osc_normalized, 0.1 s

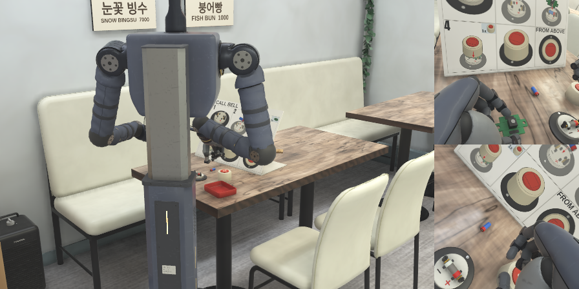R 347 -73 72, 0 0 -100, 93 -36 0, 9, tips 18 29 106, 18 65 108, 6 43 74, -10 40 66, -21 39 60. L 444 98 66, -45 -58 -68, -77 63 -4, 15, tips 14 -26 125, 15 -66 125, 6 -45 63, -10 -42 56, -22 -42 51. Base. Camera -1525 -337 713, 95 12 -28, 13 -99 -1

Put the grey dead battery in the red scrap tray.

[0.001, 0.065, -0.007, 0.002, 0.001, -0.102, 0.80, 0.000, 0.000, 0.000, 0.000, 0.000, 0.000, 0.000, 0.000, 0.000, 0.000, 0.000, 0.000, 0.000, 0.000, 0.000, 0.000, 0.000, 0.000, 0.000, 0.000, 0.000, 1.00, -0.002, -0.007, -0.003, 0.000, 0.000, 0.000, 0.000, 0.000, 0.000, 0.003, -0.009, -0.002, 0.000, 0.000, 0.000, 0.000, 0.000, 0.000]
